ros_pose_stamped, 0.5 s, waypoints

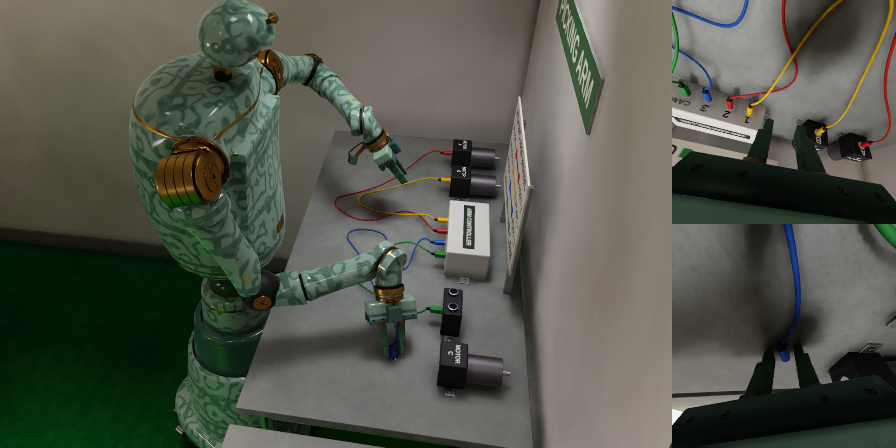R 459 -205 816, 16 -47 -87, 93 38 -3, 27. L 416 332 937, 56 8 -82, -15 99 -1, 30. Base. Camera 522 -1164 1932, -15 77 -62, 98 19 -1
right_pose: {position: {x: 0.4592, y: -0.2050, z: 0.8158}, orientation: {x: 0.537, y: 0.803, z: -0.154, w: 0.206}}
right_gripper: {position: 0.0268}
left_pose: {position: {x: 0.4163, y: 0.3316, z: 0.9370}, orientation: {x: -0.074, y: 0.952, z: 0.019, w: 0.295}}
left_gripper: {position: 0.0298}
base: {forward: 0.0000, left: 0.0000, turn_left: 0.000}

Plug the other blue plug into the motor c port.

right_pose: {position: {x: 0.4595, y: -0.2039, z: 0.8155}, orientation: {x: 0.541, y: 0.802, z: -0.155, w: 0.201}}
right_gripper: {position: 0.0000}
left_pose: {position: {x: 0.4170, y: 0.3315, z: 0.9371}, orientation: {x: -0.073, y: 0.952, z: 0.019, w: 0.295}}
